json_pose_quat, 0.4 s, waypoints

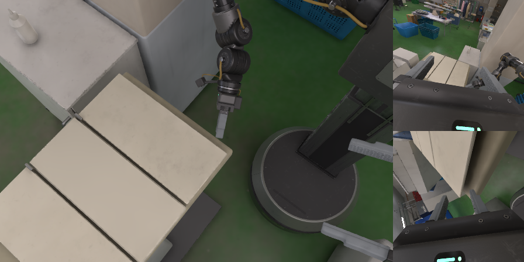R 338 -351 34, 74 36 -57, -47 -32 -82, 52. L 469 -80 557, 22 -93 -28, -97 -23 -1, 110. Camera 654 -172 999, -27 -23 -94, -63 78 -1
{"right": {"position": [0.338, -0.351, 0.034], "rotation": [0.385, -0.770, 0.436, -0.263], "gripper": 0.052}, "left": {"position": [0.469, -0.080, 0.557], "rotation": [0.369, 0.624, -0.499, 0.475], "gripper": 0.110}}

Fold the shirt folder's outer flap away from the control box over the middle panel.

{"right": {"position": [0.335, -0.348, 0.021], "rotation": [0.397, -0.748, 0.455, -0.276]}}
